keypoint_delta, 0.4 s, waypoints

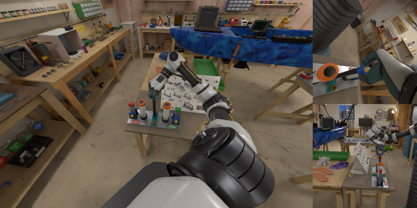R -14 438 471, -31 95 2, -58 -17 -80, 24, tips 14 21 124, 24 58 126, 6 61 126, -10 43 56, -22 41 51. Base. Head -41 47. Camera 1546, 0 73 68, 100 0 0

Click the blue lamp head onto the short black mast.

R495505495496498488513504512t501514497i499493498m500493497r499500500l500500500 B500500500 E501500
